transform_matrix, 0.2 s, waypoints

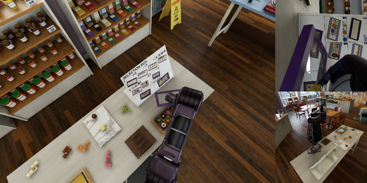R 174 -620 130, 10 -61 -78, 99 12 3, 15, tips 12 19 104, 13 56 106, 5 38 53, -9 36 47, -18 35 43. Base. Camera 152 -210 1008, 26 -35 -90, -88 -48 -6
matrix: -0.077 0.992 0.104 0.174 0.779 0.125 -0.614 -0.620 -0.622 0.034 -0.782 0.130; gripper: 0.015; thumb: 0.012 0.019 0.104; index: 0.013 0.056 0.106; middle: 0.005 0.038 0.053; ring: -0.009 0.036 0.047; little: -0.018 0.035 0.043
base: 0.000 0.000 0.000

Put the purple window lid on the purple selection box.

matrix: -0.224 0.949 0.221 0.167 0.755 0.312 -0.577 -0.588 -0.617 0.037 -0.786 0.123; gripper: 0.000; thumb: 0.014 0.037 0.100; index: 0.015 0.038 0.100; middle: 0.005 0.037 0.053
